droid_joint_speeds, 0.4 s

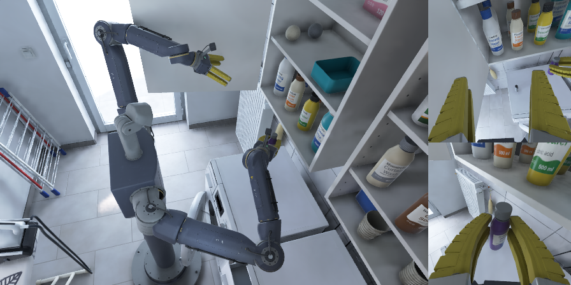R joints 83 38 -62 121 -148 72 25, 639 -32 439, 69 61 -39, 66 -75 0, 33. L joints 7 147 33 124 -93 54 47, 484 238 678, 87 0 -50, -8 -99 -14, 110. Camera 114 -728 1343, 21 63 -74, 95 -30 2

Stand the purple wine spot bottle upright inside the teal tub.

[0.55, -0.11, 0.02, -0.07, -0.04, 0.61, 0.13, 0.99, 0.00, 0.00, 0.00, 0.00, 0.00, 0.00, 0.00, 0.00]
